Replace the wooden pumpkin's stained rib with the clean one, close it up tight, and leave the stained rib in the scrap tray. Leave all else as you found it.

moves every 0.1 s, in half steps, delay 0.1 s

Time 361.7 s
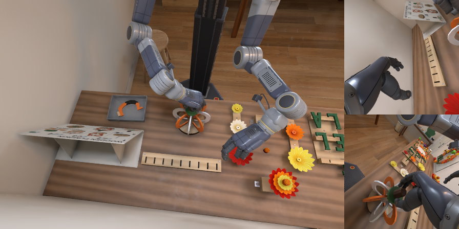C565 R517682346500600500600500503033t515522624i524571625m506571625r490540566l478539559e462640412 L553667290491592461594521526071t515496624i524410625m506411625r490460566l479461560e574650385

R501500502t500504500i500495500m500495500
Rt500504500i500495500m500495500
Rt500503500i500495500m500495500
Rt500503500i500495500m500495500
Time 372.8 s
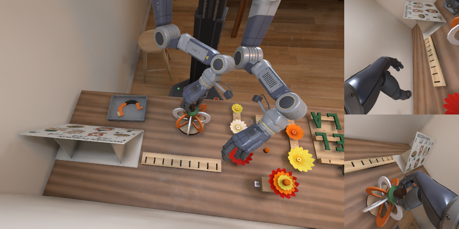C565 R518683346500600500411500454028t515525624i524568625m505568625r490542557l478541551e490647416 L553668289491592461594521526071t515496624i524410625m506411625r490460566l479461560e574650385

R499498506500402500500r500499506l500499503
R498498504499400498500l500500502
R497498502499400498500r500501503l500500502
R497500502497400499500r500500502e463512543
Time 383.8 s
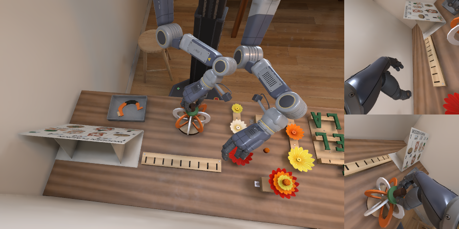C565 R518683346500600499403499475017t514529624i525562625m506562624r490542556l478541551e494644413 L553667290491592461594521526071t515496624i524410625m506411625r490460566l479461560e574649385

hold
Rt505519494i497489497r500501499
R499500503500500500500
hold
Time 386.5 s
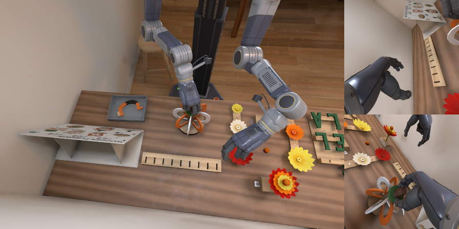C565 R518682347500600500549500413035t515522625i524572626m507572626r490540566l478539559e470654433 L553667289491592461594521526071t515496624i524410625m506411625r490460566l479461560e574650385

R497500499499400498500
R498500501502398499500
R501498502502402499500
R504496500502412499500
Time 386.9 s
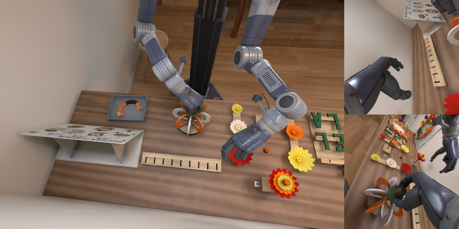C565 R517683346499600500592501462035t515522625i524572626m507572626r490540566l478539559e464648423 L553667289491592461594521526071t515496624i524410625m506411625r490460566l479461560e574650385

R503496501500446500500
hold
hold
hold
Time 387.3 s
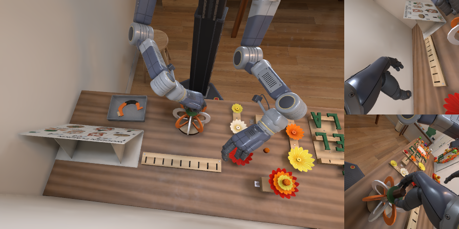C565 R518682346500600500600500503035t515522625i524572626m507572626r490540566l478539559e464641412 L553668289491592461594521526071t515496624i524410625m506411625r490460566l479461560e574650385

hold
hold
Rt500506500i500494500m500494500
hold
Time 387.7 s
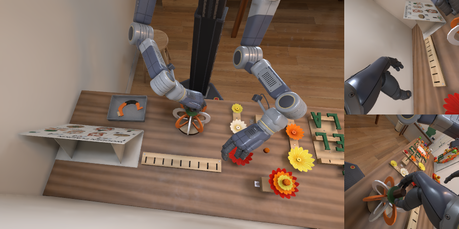C565 R518682346500600500600500503035t515522625i524572626m507572626r490540566l478539559e464641412 L553667289491592461594521526071t515496624i524410625m506411625r490460566l479461560e574650385

Rt500506500i500493500m500494500
Rt500506500i500493500m500494500
Rt500505500i500494500m500494500
Rt500502499i500498499m500498499
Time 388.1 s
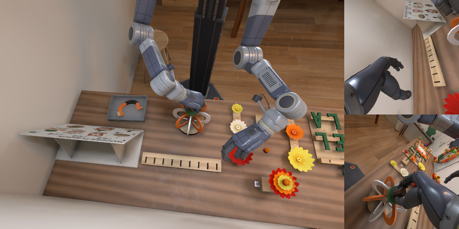C565 R518682346500600500600500503022t515528625i524565626m507565626r490540566l478539559e464641412 L553667289491592461594521526071t515496624i524410625m506411625r490460566l479461560e574650385

Rt500510497i499495498m499496498r500500499
Rt501518494i499492497m499492496r500500497l501500497
Rt502523492i498489496m499490495
Rr500500497
R499502503500514500500i498488497m500489496r500500497l501501498
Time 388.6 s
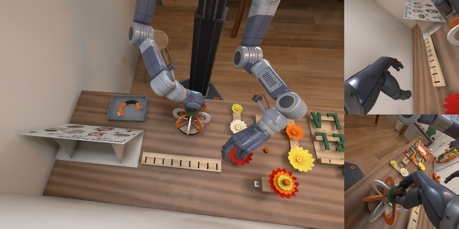C565 R518682346500600500600500503018t516530624i524563625m506563625r490540563l479539557e464641412 L553668289491592461594521526071t515496624i524410625m506411625r490460566l479461560e574650385

R498508504500540500500l501501498
R496510505500564500500r500500497l500500498
R496510505500584500500i498489496l500500498
R496510505501594502500r500501497l500500498
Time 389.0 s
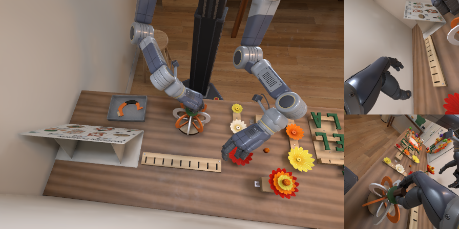C565 R518683346500600500597500476018t515530624i524562626m506564625r490540560l479540554e464646419 L553667290491592461594521526071t515496624i524410625m506411625r490460566l479461560e574649385

R496510505501596502500
R496510505501596502500l500501498
R496510505501596502500r499501498
R496510505501596502500
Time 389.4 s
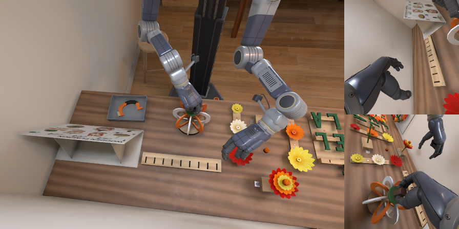C565 R518683346500600500557500418018t515530624i524563625m506564625r490541558l479540552e470654433 L553667289491592461594521526071t515496624i524410625m506411625r490460566l479461560e574649385

R497510507501596502500
R496510505503594501500
R498510504503594501500
R496510505501588502500e526482448
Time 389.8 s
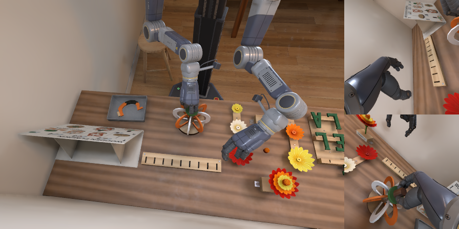C565 R518683346501600500490500400018t514530624i524562625m507564625r490542556l478541551e476655434 L553667289491592461594521526071t515496624i524410625m506411625r490460566l479461560e574649384

R496508505501576502500
R494506506503566501500t506521493m499488495r500501499l500501500
R494506506503556501500
R497506507501546502500t509521493
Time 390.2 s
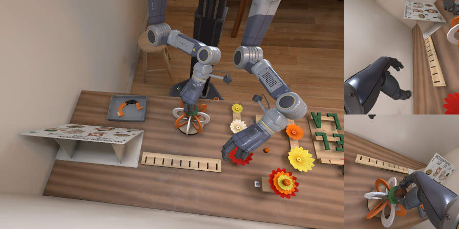C565 R518683345500600499437500422017t511530624i524561625m507565625r490542556l478541551e482651424 L553668289491592461594521526071t515496624i524410625m506411625r490460566l479461560e574649384

R499506506501538502500
R497506507503528501500
R497506507502514499500
R498506508502498499500
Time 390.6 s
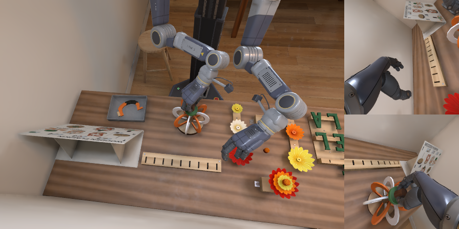C565 R518683345500600499418499442017t512530624i524560625m507565625r490543556l478542551e488648418 L553667289491592461594521526071t515496624i524410625m506411625r490460566l479461560e574649385

R500506507502484499500
R500506507502482499500t509522493m499487495
hold
R499506506501498502500
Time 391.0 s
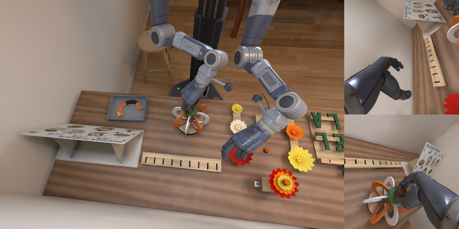C565 R518683346500600499423500436017t514530624i524561625m506564625r490543556l478542551e486649420 L553667289491592461594521526071t515496624i524410625m506411625r490460566l479461560e574649385

R500506504
hold
R499506506t503511497i499495499m500494498
R494506506502500499500t500499500i501500500m500499500
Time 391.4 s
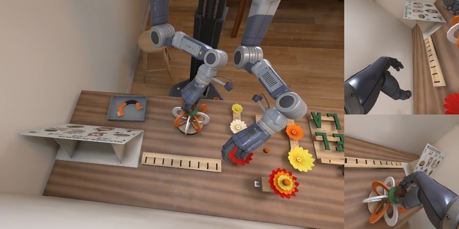C565 R518683346499600499424499435017t515530624i524561625m506564625r490543556l478542551e486649420 L553667289491592461594521526071t515496624i524410625m506411625r490460566l479461560e574649385

R493504507502496499500t500498500i500501500m500501500
R494502506502492499500t500498500i500503500m500503500
R496500505500482500500t500498500i499504500m500504500
R497496507500466500500t500494500i500508500m500507500r500499502l500499501
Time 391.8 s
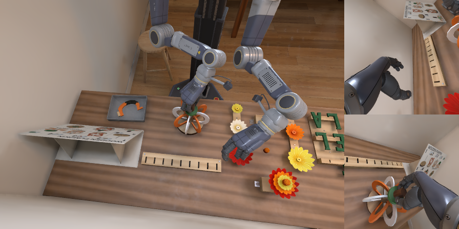C565 R517683346500600500426500433022t516527624i524563625m506565625r490543556l478542551e485650421 L553668289491592461594521526071t515496624i524410625m506411625r490460566l479461560e574650385

R499494506500450500500t499494500i500509500m500505500r500498506l500500503
R498496501500440500500t499496500i500506500r500499504l500499503
R498498501500450500500t500499500i500502500l501498506
R499498503497476499500r500499505
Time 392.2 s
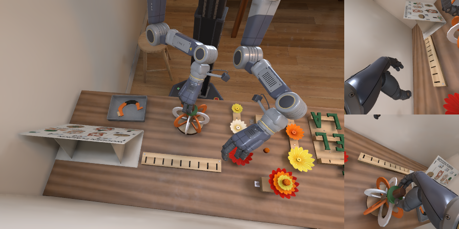C565 R517683346500600501454500411035t515521624i524572625m506572625r490541560l478541553e480653428 L553667289491592461594521526071t515496624i524410625m506411625r490460566l479461560e574650385

Rr500499505l500500503
R501500502500500500500r500499504l500500502
Rr500500502
hold
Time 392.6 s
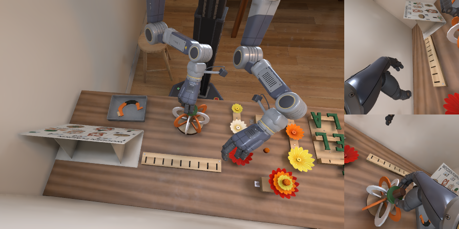C565 R517682346500600500464500407035t515521624i524572625m506572625r490540565l478540559e479654430 L553667289491592461594521526071t515496624i524410625m506411625r490460566l479461560e574649385

Rt500505500i500496500m500495500
Rl501500501
Rt500505500i500496500m500495500
Rt500504500i500496500m500495500
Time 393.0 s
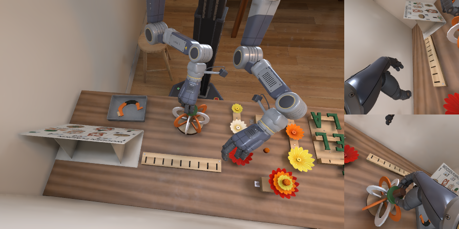C565 R517682346500600500463500407027t515526624i524569625m506567625r490540566l479539559e479654430 L553667289491592461594521526071t515496624i524410625m506411625r490460566l479461560e574649385

Rt500504500i500496500m500495500
Rt500504500i500496500m500495500
Rt500499500i500496500m500495500
Rt500502500i499500500m500499500
Rt501514496i499495498m500495497r500500499l500500499
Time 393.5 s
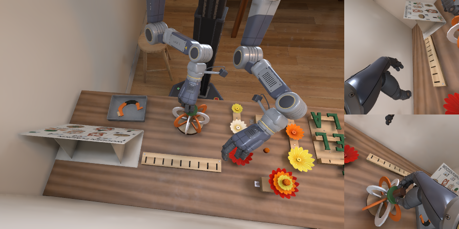C565 R517682346500600500463500407021t515527625i524564625m506562626r490540566l479539560e479654430 L553668289491592461594521526071t515496624i524410625m506411625r490460566l479461560e574649385

Rt502526492i498490497m500490495r500500497l500500497
Rt503532487i498486495m499486493
Rr500500497l501500497
R499506503500506500500i498485495m499485493r500500497l501501498
R499518503500520500500t504530488l501501498
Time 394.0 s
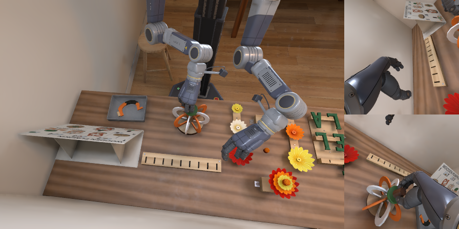C565 R517683346500600500463500407017t515531624i524563625m506562625r490540563l479540557e479654430 L553667289491592461594521526071t515496624i524410625m506411625r490460566l479461560e574649385

R499524503502548499500r500500497l500500498
R500524504502584499500
R500522504503596501500r500501497l500500498
R498522504506584501500e547466444
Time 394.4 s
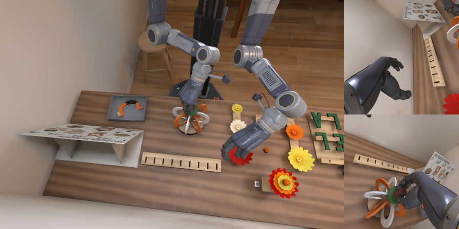C565 R517683346501600498433499426015t508531623i525561624m506563625r490540560l479540554e484651423 L553667290491591461594521526071t515496624i524410625m506411625r490460566l479461560e574649385

R497520507504568500500
R497518509502556499500t515528490r500501498l500501498
R497518509504540500500
R497518509504520500500
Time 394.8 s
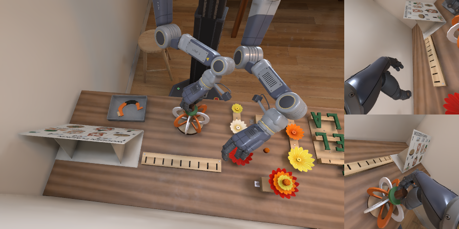C565 R517683345500600498405499470012t501533622i525558623m506563625r490541557l479541552e493644414 L553668289491592461594521526071t515496624i524410625m506411625r490460566l479461560e574649384

R498516511502492499500i497492497r499502499l500501499
R498514511502462499500
R497512509504458500500
R497512509504478500500
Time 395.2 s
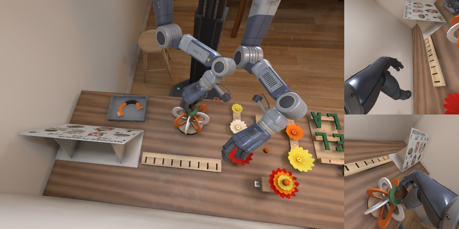C565 R517683345500600499408499461013t502533622i525559624m506563625r490543556l478542551e491646416 L553667289491592461594521526071t515496624i524410625m506411625r490460566l479461560e574650385

R497512507502494499500
hold
Rt513528490i497489496
R497514507t507515496i498494498m500492497
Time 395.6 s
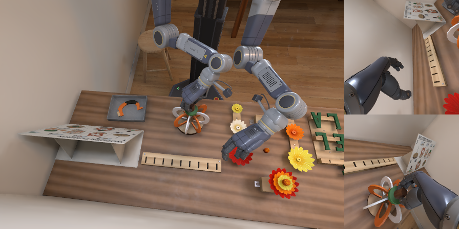C565 R517683346500600499411499455013t503533622i525559624m505563625r490543556l478542551e490647416 L553667289491592461594521526071t515496624i524410625m506411625r490460566l479461560e574649385

R497516507t500499500i500499500m500499500
Rt500498500i500502500m500501500
R497516507t501497500i500503500m500503500
R499502506t501497500i500503500m500504500
R500484504t504491500i500507500m500509500r500499502l500499501
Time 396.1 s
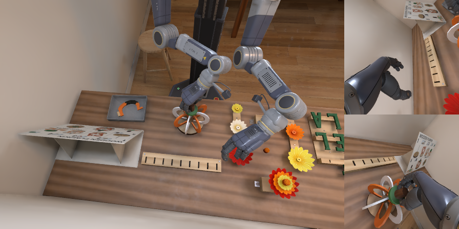C565 R517685346500600500411500455020t503529622i525564624m505565625r490543556l478542551e490647417 L553668289491592461594521526071t515496624i524410625m506411625r490460566l479461560e574650384

R499468506t508484501i499518500m500516500r501497503l501497503
R498456504t509478501i499525500m501522500r500498506l500499504
R498448504500498500500t507481501m501518500r500499504l501499506
R497442507497494499500i499510501l501499505
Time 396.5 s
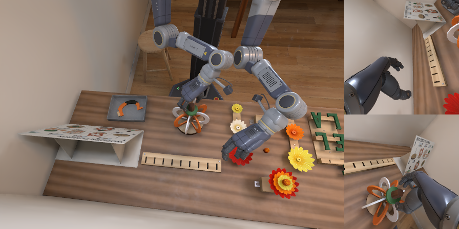C565 R517678346500600500411500455059t511510624i525585625m506585625r490540560l478540554e490646416 L553667289491592461594521526071t515496624i524410625m506411625r490460566l479461560e574650385

R494440516491482501500t502495500m500503500r500500502l501499504
R490440533484466501500r500500502
R489442545478454502500r500500502
R486446549475450502500r500500502l500500501
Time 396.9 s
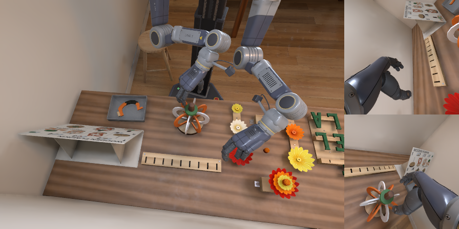C565 R516665350501600491421495439073t514503624i524591626m506591625r490540563l479539559e486648418 L553668289491592461594521526071t515496624i524410625m506411625r490460566l479461560e574650385

R485450550475450502500r500500502
R485452547475450502500r500500502
R490458540478458502500
R493468530484468501500
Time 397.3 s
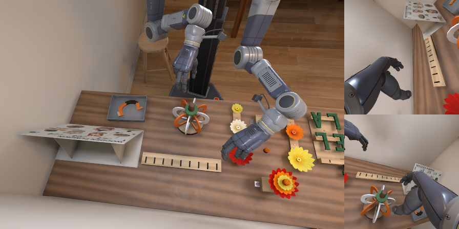C565 R513654360506596473449480416073t514503624i524591626m506591625r490540566l479539560e478656437 L553667289491592461594521526071t515496624i524410625m506411625r490460566l479461560e574649385

R495480518490480499500
R498492508496492500500
R499498503
hold
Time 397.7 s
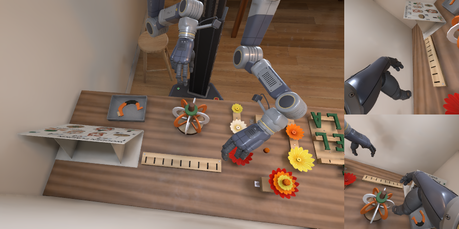C565 R512650363509594468460475412073t514503624i524591626m506591625r490540566l479539560e478659448 L553667289491592461594521526071t515496624i524410625m506411625r490460566l479461560e574649384

hold
hold
hold
hold
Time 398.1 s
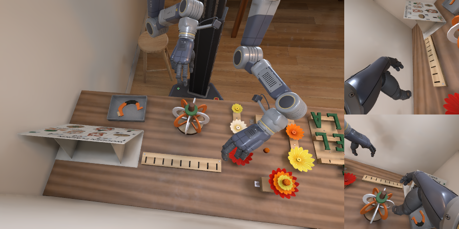C565 R512650363509594468459475412073t514503624i524591626m506591625r490540566l479539560e478659448 L553667289491592461594521526071t515496624i524410625m506411625r490460566l479461560e574649384

hold
hold
hold
hold
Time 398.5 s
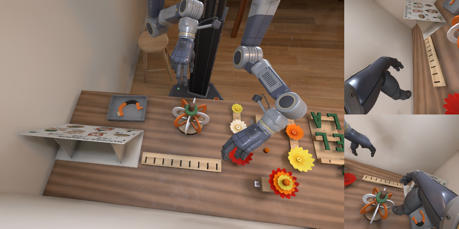C565 R512650363509594469459475412073t514503624i524591626m506591625r490540566l479539560e478659448 L553667289491592461594521526071t515496624i524410625m506411625r490460566l479461560e574649385

done
